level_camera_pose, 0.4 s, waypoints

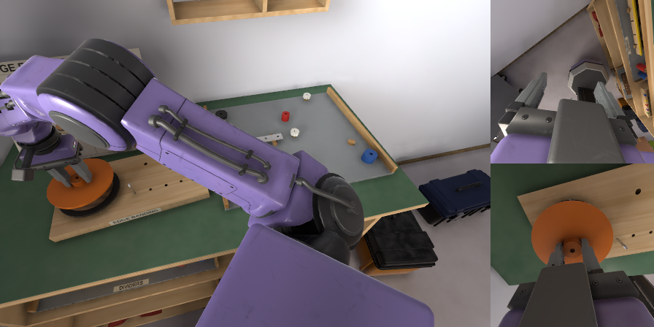R -427 483 347, 0 100 0, 96 0 30, 35. L -463 433 -144, 0 100 0, 47 0 88, 94. Base. Head -62 51. Camera 1384, 0 77 63, 100 0 0
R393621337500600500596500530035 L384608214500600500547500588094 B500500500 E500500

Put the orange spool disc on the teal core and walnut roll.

R393624337500600500596500529025
